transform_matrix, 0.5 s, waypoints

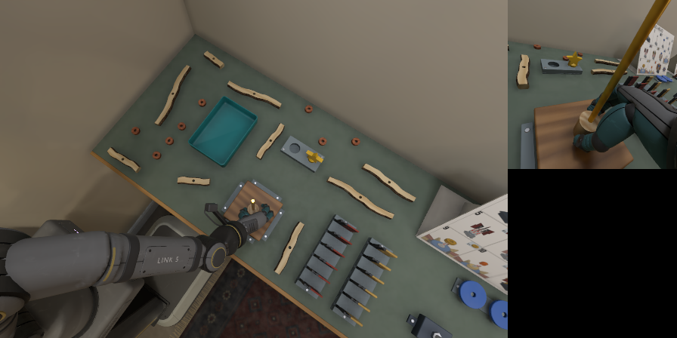R 494 -231 61, 32 25 -91, 66 -75 2, 40, tips 12 13 104, 18 65 105, 4 65 105. Base. Camera 460 -251 729, 19 13 -97, 57 -82 0
matrix: 0.684 0.657 0.317 0.494 0.607 -0.754 0.251 -0.231 0.404 0.021 -0.914 0.061; gripper: 0.040; thumb: 0.012 0.013 0.104; index: 0.018 0.065 0.105; middle: 0.004 0.065 0.105
base: 0.000 0.000 0.000

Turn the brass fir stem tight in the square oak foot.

matrix: -0.345 0.926 -0.155 0.491 0.843 0.378 0.383 -0.231 0.414 0.002 -0.910 0.063; gripper: 0.039; thumb: 0.013 0.014 0.104; index: 0.018 0.066 0.105; middle: 0.004 0.065 0.106
